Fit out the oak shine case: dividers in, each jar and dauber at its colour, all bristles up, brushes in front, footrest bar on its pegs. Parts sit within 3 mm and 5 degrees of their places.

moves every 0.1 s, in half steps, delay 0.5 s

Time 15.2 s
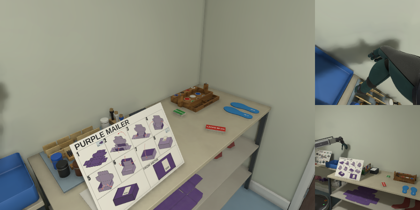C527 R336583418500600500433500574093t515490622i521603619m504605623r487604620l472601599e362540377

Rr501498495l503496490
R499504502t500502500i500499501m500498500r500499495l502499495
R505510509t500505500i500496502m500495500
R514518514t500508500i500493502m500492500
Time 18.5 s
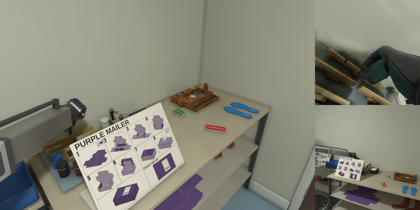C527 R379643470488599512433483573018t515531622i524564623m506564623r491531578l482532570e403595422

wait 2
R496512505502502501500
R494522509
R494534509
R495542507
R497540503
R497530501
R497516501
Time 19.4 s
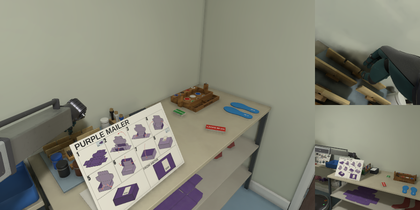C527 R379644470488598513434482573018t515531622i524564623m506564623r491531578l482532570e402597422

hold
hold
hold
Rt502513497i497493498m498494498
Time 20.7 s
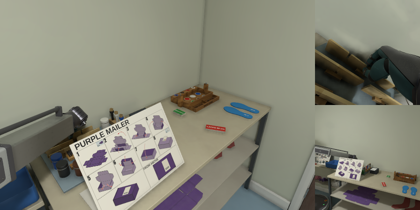C527 R378653472488598513434482573000t517543619i521558622m505558621r491531578l482532570e402604423

hold
hold
R497490501
R497478501
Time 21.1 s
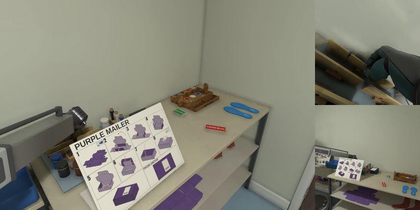C527 R378653472488598513434482573000t517544618i522558621m504558621r491531578l482532570e402604423

R498462499
R499446497
R498430495
R497418492
R494410487
R494408483
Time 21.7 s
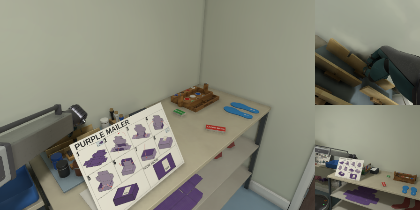C527 R378649472488598513434482573000t517545618i522559621m504558621r491531578l482532570e402602423

R494408478
R491408475
R489410469
R489412468498500499500
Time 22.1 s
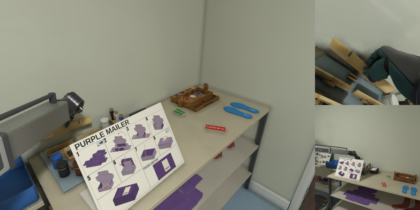C527 R378632470488598513434482573000t517545618i522559621m504558620r491531578l482532570e402589422

R490416466
R490422466
R489434469500498500500
R489452474
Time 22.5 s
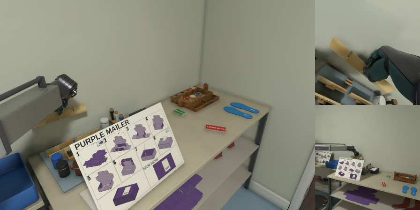C527 R376609464488598514434482573000t517545618i522559621m504558620r491531578l482532570e400566415

R493478480
R494498487
hold
hold
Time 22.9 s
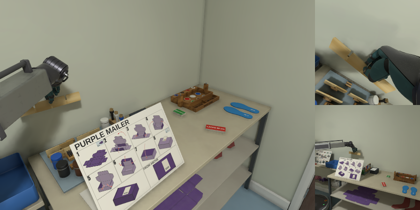C527 R374592457489598513434483573000t517545618i522559621m504558620r491531578l482532570e399553409

hold
hold
hold
B493500500
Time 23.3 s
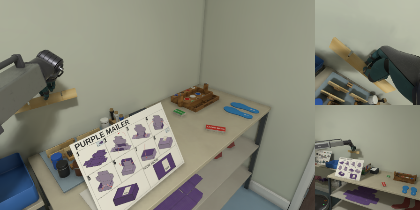C527 R373588453488598513433483573000t517545618i522559621m504558620r491531578l482532570e397548404

B482499500
B469498500
B458497501
B449496501
B443496501
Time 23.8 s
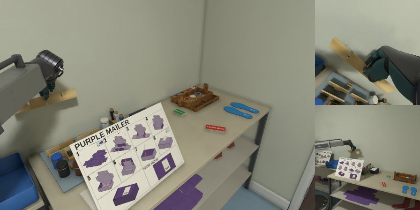C527 R373588453488598513433483573000t517545618i522559621m504558620r491531578l482532570e397548404

B440496501
B439496501
B440496501
B445497501
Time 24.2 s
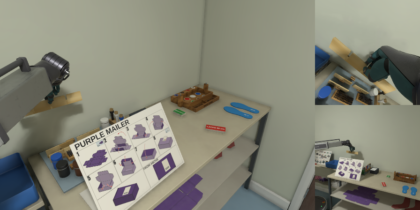C527 R384588442489599513433483572000t517545618i522559621m504558620r491531578l482532570e406548395

B452497500
B461497500
B473498500
B486499500
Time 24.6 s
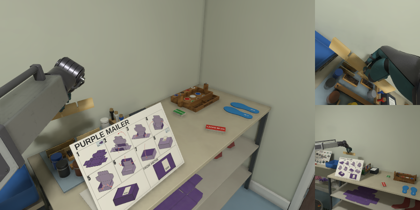C527 R403588423488598513433483572000t517545618i522559621m504558620r491531578l482532570e425548377

hold
B500496500
B501491500
B500487500
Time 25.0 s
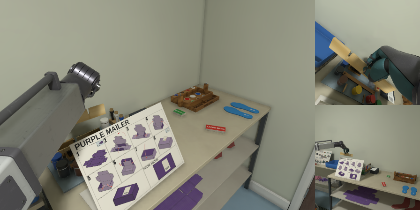C527 R418588408488598513433482572000t517545618i522559621m504558620r491531578l482532570e442548361

B500483500
B500479500
B500474500
B500470500
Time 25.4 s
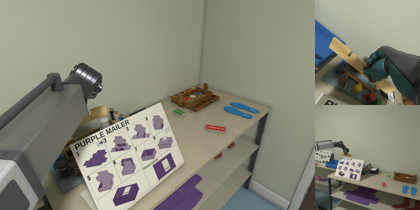C527 R418588409489599513433483572000t517545618i522559621m504558620r491531578l482532570e443548361

B501466500
B501463500
B500459500
B500455500
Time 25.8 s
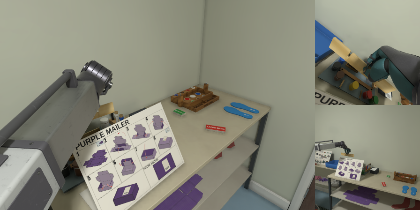C527 R425588414488598513433483572000t517545618i522559621m504558620r491531578l482532570e449548365

B501452500
B501449500
B500446500
B500444500
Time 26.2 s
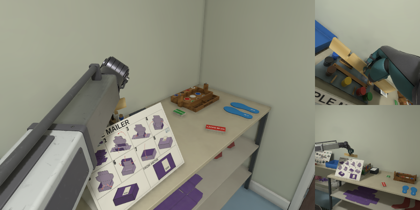C527 R437588425488598513433483572000t517545618i522559621m504558620r491531578l482532570e460548375

B500442500
B500439500
B501437500
B501435499
